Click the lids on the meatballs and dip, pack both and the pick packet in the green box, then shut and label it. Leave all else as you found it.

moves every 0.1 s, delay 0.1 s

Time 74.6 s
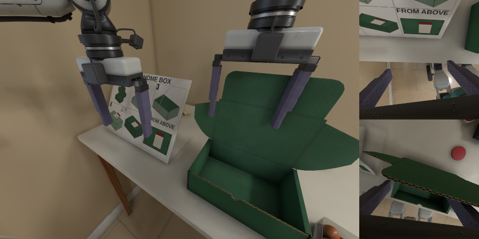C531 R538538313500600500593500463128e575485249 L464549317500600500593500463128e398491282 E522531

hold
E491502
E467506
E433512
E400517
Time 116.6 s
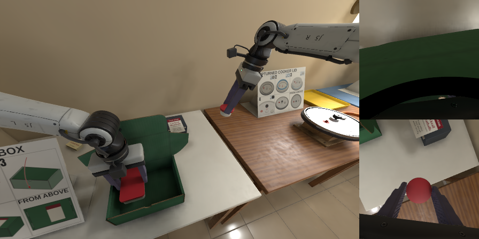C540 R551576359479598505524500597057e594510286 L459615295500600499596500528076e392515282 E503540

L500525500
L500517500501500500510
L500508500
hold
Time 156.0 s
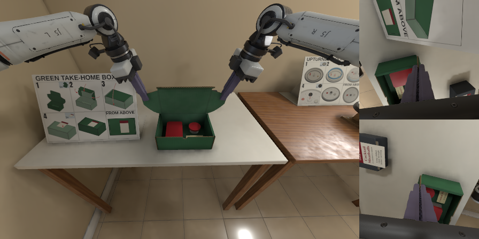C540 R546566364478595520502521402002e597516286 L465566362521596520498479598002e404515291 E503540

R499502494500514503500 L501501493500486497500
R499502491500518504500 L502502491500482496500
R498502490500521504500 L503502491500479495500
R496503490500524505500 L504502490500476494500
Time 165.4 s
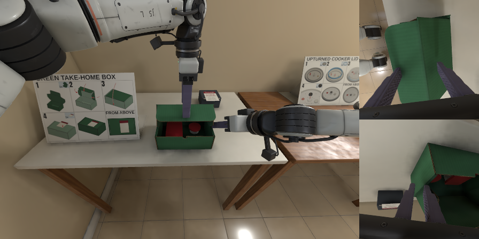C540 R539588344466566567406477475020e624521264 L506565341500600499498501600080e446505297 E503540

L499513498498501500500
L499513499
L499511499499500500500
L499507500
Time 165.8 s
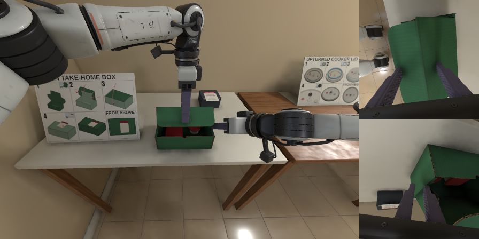C540 R539589345466565568406477474020e624522264 L505570339500600496499504600079e445508298 E503540

L499504501500500500497
L499502502500500500497
hold
hold
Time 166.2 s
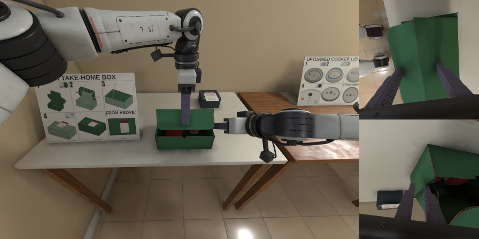C540 R539589345466565568406477474020e624522264 L505571339500600496499504600079e444508298 E503540

hold
hold
L500504502505500500487
L500506502510500500480
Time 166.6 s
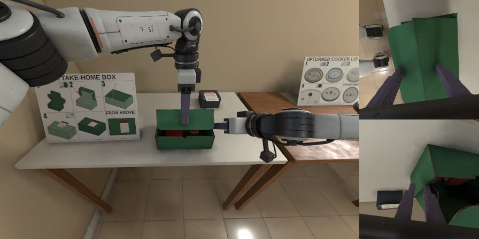C540 R539589345466565568406477474020e624522264 L505571340500600497498503600068e444508298 E503540

L500505502513500500500
L500505503513500500490
L500505505512500500492
L500505505511500501500
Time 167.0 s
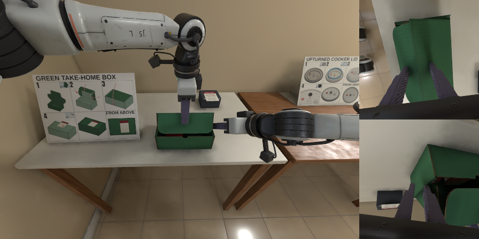C540 R539589345466565568406477474020e624522264 L505573340500599516498484599048e438504297 E503540

L500504506512500500500
L500505505511500500500
L500503504507500500500
L500502504
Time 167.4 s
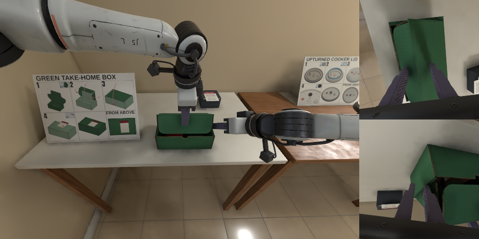C540 R539589345466565568406477475020e624522264 L505574341500595531499469595049e435501295 E503540

hold
L500502504500500500494
hold
hold
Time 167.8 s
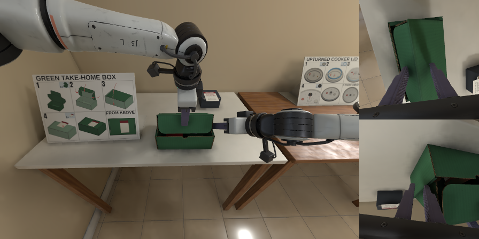C540 R539589345466565568406477475020e624522264 L505574341500595531499469595049e435500294 E503540

L500502504501500500500
L500502503502500500500e501496498
L500506503508500500500
L500510501513500500500
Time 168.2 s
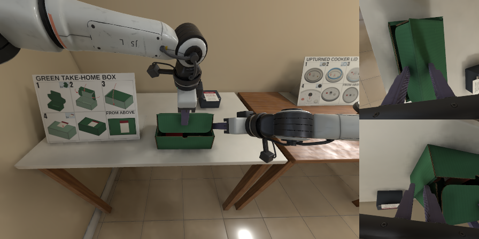C540 R539589345466565568406477474020e624522264 L505575341500594534499466594044e435500294 E503540

L500512499511500500500
L500513497506500500510
L500513495500500500500
L501512492494500500528
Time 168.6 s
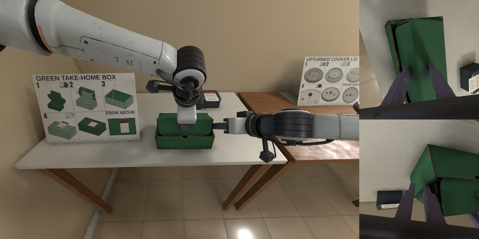C540 R539589345466565568406477474020e624522264 L505579339500589545499455589045e435497292 E503540

L500511489489500500500
L501509486488500500503
L500514485490500500500
L500516488494500500500
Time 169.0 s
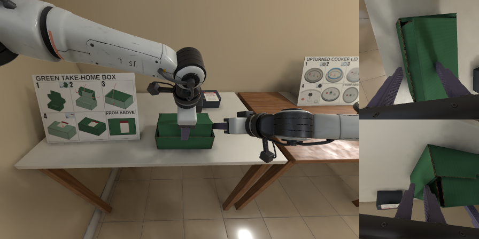C540 R539589345465565568406477474020e624522264 L505584334500595533499467594076e435500294 E503540

L500517491
L500516494
L500515496
L500513496
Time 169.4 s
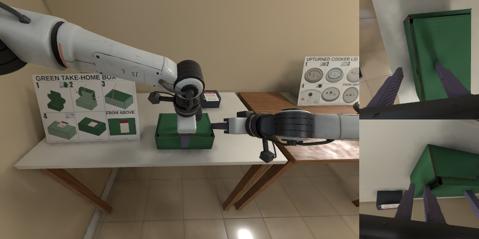C540 R539589345465565568406477474020e624522264 L505590331500595530499470595075e435503296 E503540

L500508498
hold
hold
R505496495 L500491500
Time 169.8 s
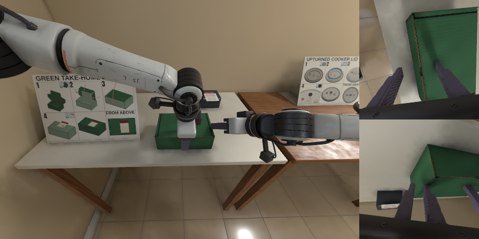C540 R539589345466565568406477474020e624522264 L505593330500596530499470596075e435504296 E503540

R510485491 L500479500e499488494
R511475492500499498500 L501468501
R510475497502497495509 L500466500
R508485513506493488500 L499472501
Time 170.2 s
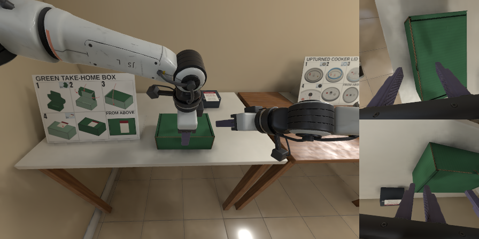C540 R542582342466566567406479474020e627519259 L505583330500596529499471596075e434500294 E503540

R507495529510489480517 L500480501
R505502538511486475500e483493524 L501490500
R504504541512484473509e481497526
R504504543512484472500e479496526
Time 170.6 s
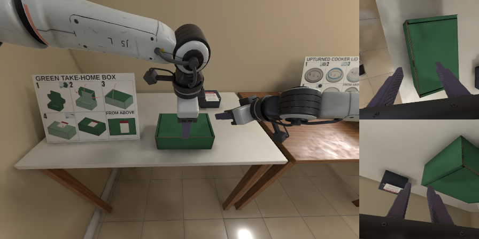C540 R545580354474565571411513456046e623515263 L505575330500596529499471596075e433497292 E503540

R504503543511485471509e478499526
R504503543510485471500e477500525
R504504543509485471504e475499524
R504503543509485470500e475503524
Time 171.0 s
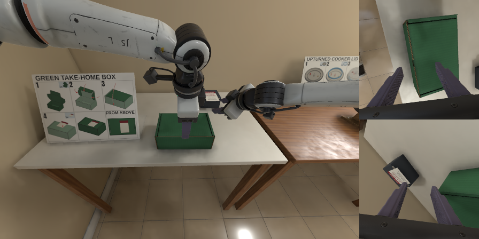C540 R547581373484562577438554443059e613514274 L505575330500596529499471596075e434497292 E503540

R504503542508485470500e475507523
R504504541507486471500e475508521
R504504537506488473500e475508519
R503502529504491478500e480507514
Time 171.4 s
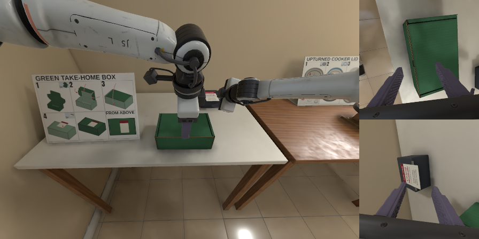C540 R548582391494559581481579441059e601516284 L505575330500596529499471596075e434497292 E503540

R502501520503494485500e486507510
R501501510502497493500e494505505
Re499502501
R501499500500500500500
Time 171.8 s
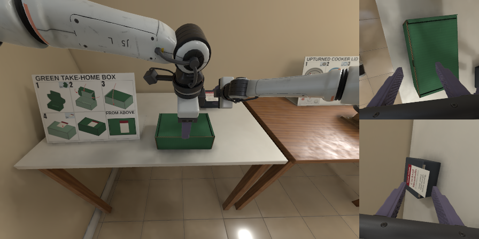C540 R549583399498557582501583444059e595519288 L505575330500596529499471596075e434497292 E503540

hold
R500500501
hold
R500501501
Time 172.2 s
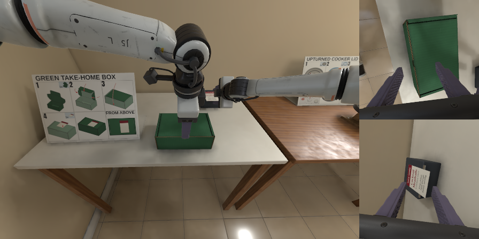C540 R549583399499557582501582443059e595518288 L505575330500596529499471596075e434497292 E503540

R500505505
R500510511
R500511514
R500510514
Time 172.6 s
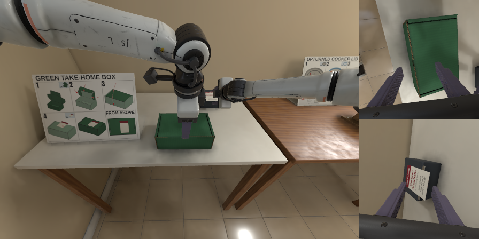C540 R549586402499557582501582443059e593520290 L505575330500596529499471596075e434497292 E503540

R500509513
R499507511
R500504506
R500501502
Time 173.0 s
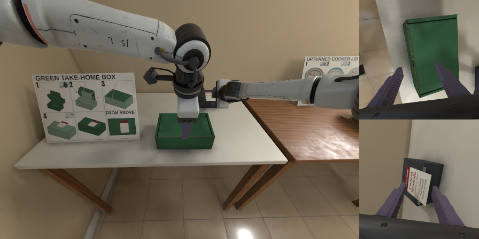C540 R549589407498557582501582443059e589524292 L505575330500596529499471596075e434497292 E503540

L500500500
R500500500500499500460
R500500500500499500460
R500500500500500500460
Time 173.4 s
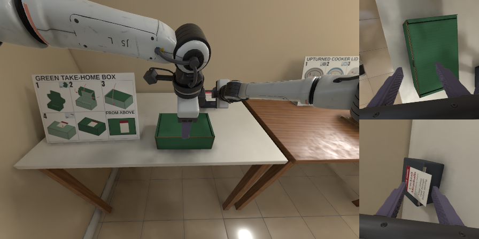C540 R549589407498557582501582443059e589525293 L505575330500596529499471596075e434497292 E503540

hold
hold
R500500500500500500460
R500500500500500500479
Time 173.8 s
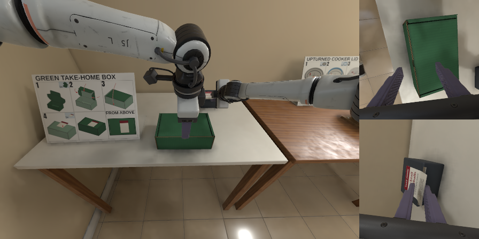C540 R549589407498557582501582443019e589525293 L505575330500596529499471596075e433497292 E503540

hold
hold
hold
hold
